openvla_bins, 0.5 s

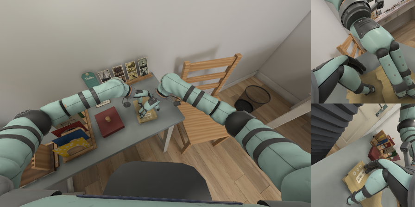R -27 47 637, -2 50 87, -90 36 -23, 80, tips 13 -5 105, 18 92 103, 3 83 105. L -45 2 672, 24 66 71, -81 54 -23, 42, tips 12 -11 105, 18 -66 106, 4 -65 106. Base. Head 2 52. Camera 582, 0 -55 -84

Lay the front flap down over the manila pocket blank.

127 125 127 128 128 128 240 128 128 128 128 120 130 128 128 128 128 131 133 131 129 133 126 129 127 128 128 128 128 128 128 128 128 128 128 128 128
